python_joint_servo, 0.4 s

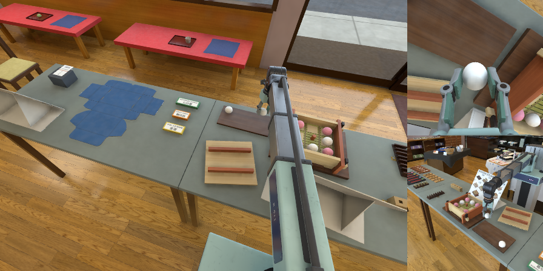R joints -10 88 166 166 0 -88 -19, 828 141 133, 0 0 -100, 49 -87 0, 40. Torso joints 704. Base. Camera 25 195 886, 57 20 -79, 33 -94 0
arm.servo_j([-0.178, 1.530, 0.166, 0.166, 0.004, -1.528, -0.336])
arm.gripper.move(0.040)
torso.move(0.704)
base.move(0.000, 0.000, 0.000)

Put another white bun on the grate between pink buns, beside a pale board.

arm.servo_j([-0.007, 1.531, 0.167, 0.167, 0.000, -1.529, -0.507])
arm.gripper.move(0.039)
